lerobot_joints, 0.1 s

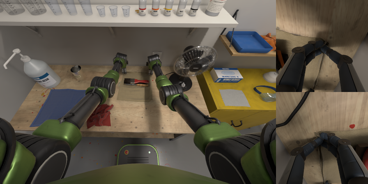R joints -10 48 39 -11 -47 -162, 787 -117 917, 0 0 -100, -100 6 0, 0, tips 0 -6 145, 12 4 147, -12 2 146. L joints -8 54 26 -11 -41 -163, 804 129 918, 0 0 -100, 100 5 0, 0, tips 0 5 145, 12 -5 146, -12 -6 147. Torso joints 686. Base. Head 0 58. Camera 104 0 1677, 53 0 -85, 0 -100 0
{"right_j1.pos": -9.7, "right_j2.pos": 47.6, "right_j3.pos": 38.5, "right_j4.pos": -11.4, "right_j5.pos": -47.0, "right_j6.pos": -162.1, "right_grip.pos": 0, "right_thumb_x.pos": 0.0, "right_thumb_y.pos": -6.4, "right_thumb_z.pos": 144.7, "right_index_x.pos": 11.5, "right_index_y.pos": 3.5, "right_index_z.pos": 146.6, "right_middle_x.pos": -11.5, "right_middle_y.pos": 2.2, "right_middle_z.pos": 146.5, "left_j1.pos": -8.4, "left_j2.pos": 53.9, "left_j3.pos": 26.3, "left_j4.pos": -11.0, "left_j5.pos": -40.9, "left_j6.pos": -163.3, "left_grip.pos": 0, "left_thumb_x.pos": 0.0, "left_thumb_y.pos": 5.2, "left_thumb_z.pos": 145.1, "left_index_x.pos": 11.5, "left_index_y.pos": -5.1, "left_index_z.pos": 146.4, "left_middle_x.pos": -11.5, "left_middle_y.pos": -5.9, "left_middle_z.pos": 146.9, "t1.pos": 685.9, "forward.pos": 0.0, "left.pos": 0.0, "turn_left.pos": 0.0, "pan.pos": 0.0, "tilt.pos": 58.0}

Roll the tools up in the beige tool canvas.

{"right_j1.pos": -9.7, "right_j2.pos": 47.5, "right_j3.pos": 38.2, "right_j4.pos": -11.4, "right_j5.pos": -46.8, "right_j6.pos": -162.0, "right_grip.pos": 0, "right_thumb_x.pos": 0.0, "right_thumb_y.pos": 24.7, "right_thumb_z.pos": 123.4, "right_index_x.pos": 11.5, "right_index_y.pos": -22.1, "right_index_z.pos": 131.0, "right_middle_x.pos": -11.5, "right_middle_y.pos": -23.8, "right_middle_z.pos": 130.2, "left_j1.pos": -8.4, "left_j2.pos": 53.4, "left_j3.pos": 26.9, "left_j4.pos": -10.9, "left_j5.pos": -41.1, "left_j6.pos": -163.4, "left_grip.pos": 0, "left_thumb_x.pos": 0.0, "left_thumb_y.pos": -26.8, "left_thumb_z.pos": 122.7, "left_index_x.pos": 11.5, "left_index_y.pos": 20.0, "left_index_z.pos": 132.0, "left_middle_x.pos": -11.5, "left_middle_y.pos": 21.4, "left_middle_z.pos": 131.3, "t1.pos": 685.7, "forward.pos": 0.0, "left.pos": -0.1, "turn_left.pos": 0.0, "pan.pos": 0.0, "tilt.pos": 58.0}
